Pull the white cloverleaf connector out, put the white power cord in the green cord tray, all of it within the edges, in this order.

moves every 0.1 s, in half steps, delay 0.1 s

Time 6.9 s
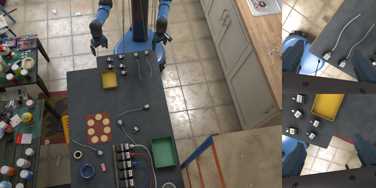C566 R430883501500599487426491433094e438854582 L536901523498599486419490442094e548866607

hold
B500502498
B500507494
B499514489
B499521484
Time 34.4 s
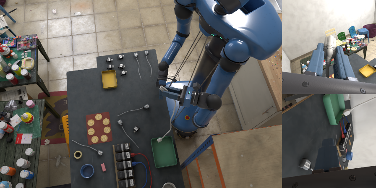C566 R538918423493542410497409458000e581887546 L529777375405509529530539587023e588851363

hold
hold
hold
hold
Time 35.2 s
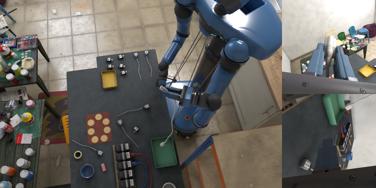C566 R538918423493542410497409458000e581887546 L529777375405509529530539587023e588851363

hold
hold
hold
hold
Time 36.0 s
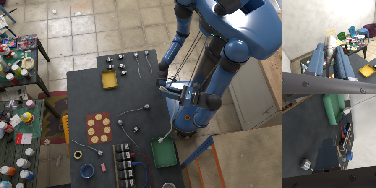C566 R538918423493542410497409458000e581887546 L529777375405509529530539587023e588851363

hold
hold
hold
hold
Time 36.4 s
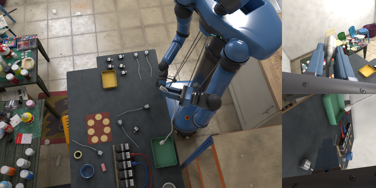C566 R538918423493542410497409458000e581887546 L529777375405509529530539587023e588851363

hold
hold
hold
hold
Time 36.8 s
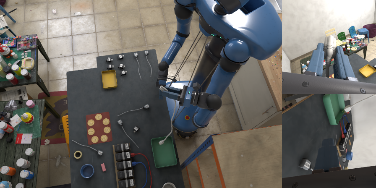C566 R538918423493542410497409458000e581887546 L529777375405509529530539587023e588851363

hold
hold
hold
hold
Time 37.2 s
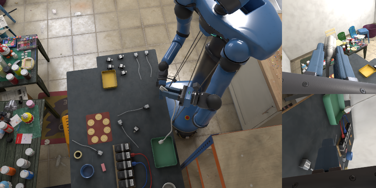C566 R538918423493542410497409458000e581887546 L529777375405509529530539587023e588851363

hold
hold
hold
hold
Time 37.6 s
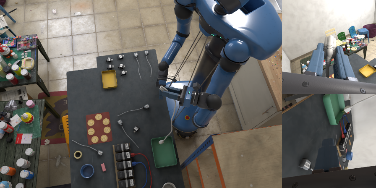C566 R538918423493542410497409458000e581887546 L529777375405509529530539587023e588851363

hold
hold
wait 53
R502500500500490500500
R506500499500476500500
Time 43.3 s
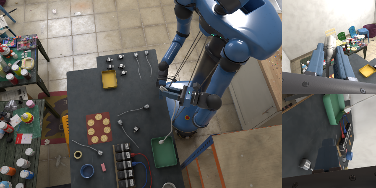C566 R538919423494542410497409458000e581887546 L529777375405509529530539587023e588851363

R508500499500468500500
R508498501500466500500
R508498501500468500500
R506498501500472500500
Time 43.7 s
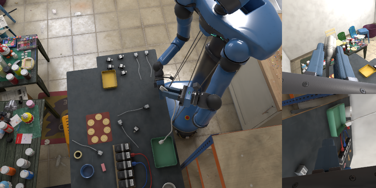C566 R540918423515542411507409458000e581889539 L529777375405509529530539587023e588851363

R504500502500484500500
R502500500500494500500
R500500500
hold
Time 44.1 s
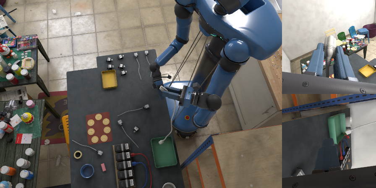C566 R541918423525542413512409460000e579890535 L529777375405509529530539587023e588851363

hold
hold
hold
hold
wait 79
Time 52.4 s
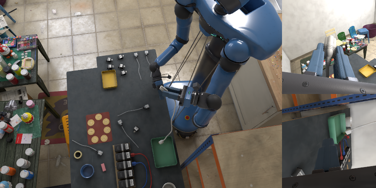C566 R540918423524542413512409459000e579890534 L529777375405509529530539587023e588851363

hold
hold
hold
L485514510
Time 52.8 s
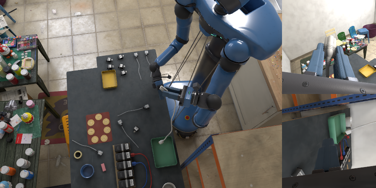C566 R540918423524542413512409459000e579890534 L529777375405509529530539587023e588851363

L470532519
L464544526
L465546528500500500500
L475540527
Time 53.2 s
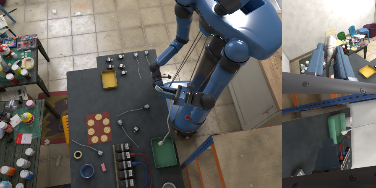C566 R540918423524542413512409459000e579890534 L523784379405509529530539587023e586857370

L486534524
L495532515
L494532503502500500500
L467538477509502493500
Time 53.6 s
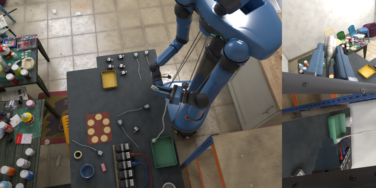C566 R540918423524542413512409459000e579890534 L520792383405509529530539587023e585864378

L439546454515506488500
L428556447519506486500
L431568451518502484500
L441580458514500484500
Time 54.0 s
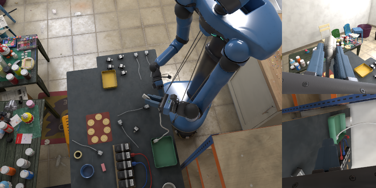C566 R540918423524542413512409459000e579890534 L507803374407513534536525590023e585866381

L454590465510500485500
L473600473507500485500
L490606481503498486500
L509608487497498486500
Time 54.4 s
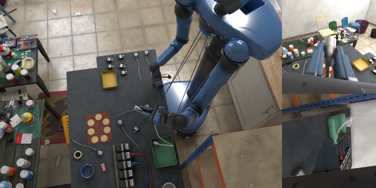C566 R540918423524542413512409459000e579890534 L498824367409521536539515591023e586870385

L524606496493498487500
L539602504491498487500
L549598511489498489500
L558594516489498489500
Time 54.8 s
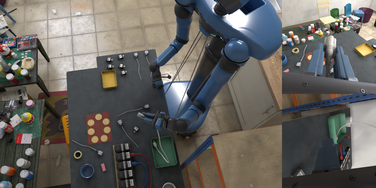C566 R540918423525542413512409459000e579890534 L505847366411532532539516591023e594878393

L563588524489500489500
L565584529489500489500
L566580537489500487500
L567578541491500487500
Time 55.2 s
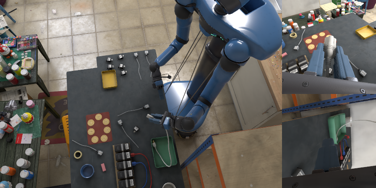C566 R540918423525542413512409459000e579890534 L518867372413541528539521590023e607887406

L563574546495500486500
L546558539499500488500
L529540529501500492500
R500500500 L514522515
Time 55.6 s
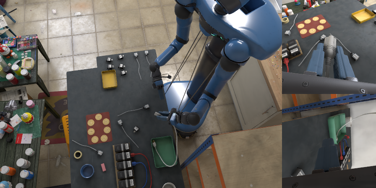C566 R541918423524542413512409460000e579890534 L530881381417550526541520589023e618891421

L502508504
hold
hold
hold
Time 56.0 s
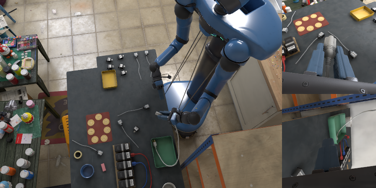C566 R540918423524542413512409459000e579890535 L531883382418550527541519589023e620891423

hold
hold
L498500500500502500500
L492512505496508498500
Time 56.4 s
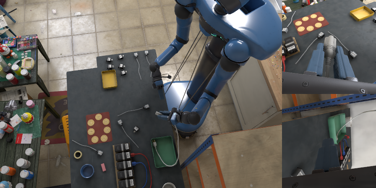C566 R541918423524542413512409460000e579890535 L531883382418550527541519589023e620891423

L483524512491516495500
L474540521487524493500
L469554527485528492500
L470568535489528487500
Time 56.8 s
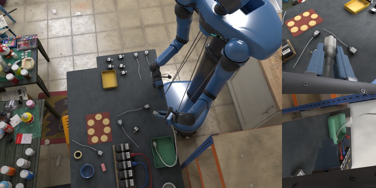C566 R541918423524542413512409459000e579890535 L527890385424556534554524581023e618891421

L474580543496522482500
L486584544506506477500
L498580538514490476500
L505570532520480478500
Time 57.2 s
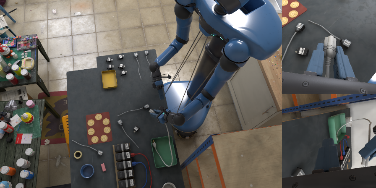C566 R540919423524542413511409459000e579890535 L522907394437566542565515575023e615891421

L505558526522476482500
L494548519521474488500
L477536510519472494500
L441506498517478508500
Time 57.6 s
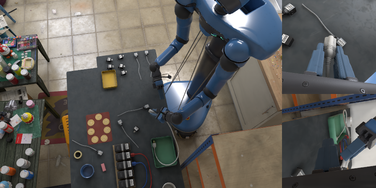C566 R541918423524542413512409459000e579890535 L521920399437566541551495586023e619891425

L412478483513486525500
L400458470506490534500
L401446460498492536500
L406442451496488535500
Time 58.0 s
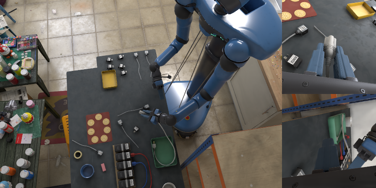C566 R540918423524542413512409459000e579890535 L503915395423550538542496590023e613891421

L414446445495484533500
L425458437495478529500
L439472432497470524500
L453488431498466520500
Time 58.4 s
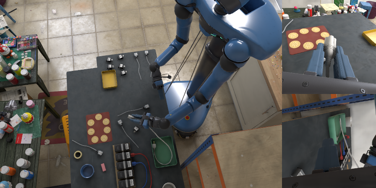C566 R541918423524542413512409459000e579890535 L485905382409533525529507595023e604888415

L466500429498464516500
L480506428497464512500
L493512428499462510500
L501514430499462510500
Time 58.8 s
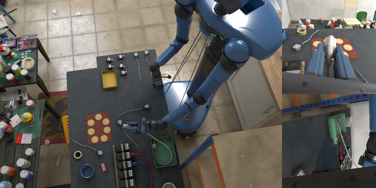C566 R541918423524542413512409459000e579890535 L478906367403522500502509600023e601887413

L507514431499462508500
L515510432499462508500
R502500498500502500500 L521508431497462508500
R506510481500506500500 L525506431497462508500
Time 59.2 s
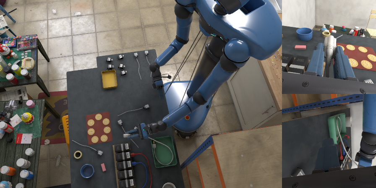C566 R541918423524542413511409459000e579890535 L480908352405516473474508596023e601887413

R510520461500510500500 L527502433497462508500
R516530440500516500500 L529498433497462506500
R518536424500520500500 L531494432499462506500
R517536416500522500500 L533492434501462506500
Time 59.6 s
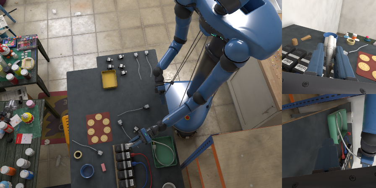C566 R543924413516542411507409458000e575890534 L486909337416510447447508585023e600887413

R515530412500522500500 L538490436500462504500
R513524410500516500500 L538492438502462500500
R509518409500510500500 L538496440506462497500
R504514407500506500500 L539502446510464495500
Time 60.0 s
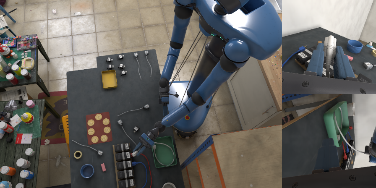C566 R546930393504542409502409458000e568892524 L494907323434509425425505566023e598886412

R504512405 L537506452513466493500
R502512405 L536514460519468490500
R500510407 L531518469521472490500
R500512420 L522518482519480490500
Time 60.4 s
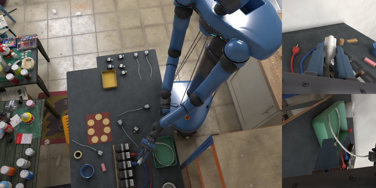C566 R547933372502542409501409458000e563890504 L502910313456522413411503546023e594884409

R499514434 L513514493515488490500
R499512452 L506506497508494495500
R499510470 L502502500
R501506486
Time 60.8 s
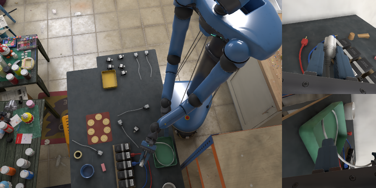C566 R547936359502542409501409458000e560885488 L505912311464532412408504539023e592882407

hold
hold
hold
hold
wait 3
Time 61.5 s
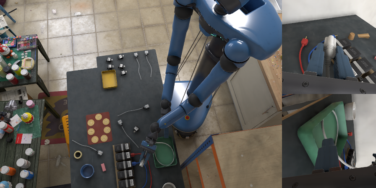C566 R547937358502542409501409458000e560884485 L505912311464532412408504539023e592882407

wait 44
R500500500
R500504500
R500506500
R500506500
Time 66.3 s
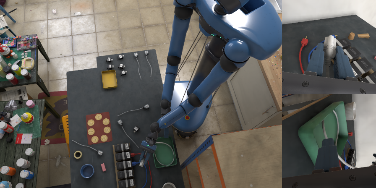C566 R547937358502542409501409458000e560884485 L505912312464532412408504539023e592882407

R500506500
hold
hold
R500502500
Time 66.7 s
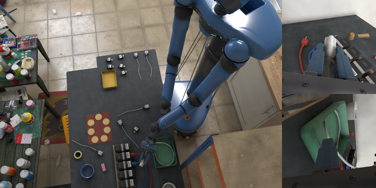C566 R547938358502542409501409458000e560884484 L505912311464532412408504539023e592882407

hold
R500502500
R500504500
hold
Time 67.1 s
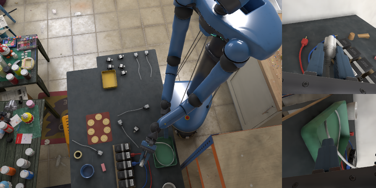C566 R547939358502542409501409458000e560883484 L505912311464532412408504539023e592882407

R502502500
R502504500
hold
R500504502
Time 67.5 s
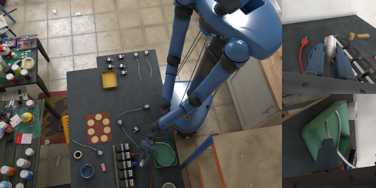C566 R547939358502542409501409458000e560883483 L505912312464532412408504539023e591882407

hold
hold
hold
R500506500
hold
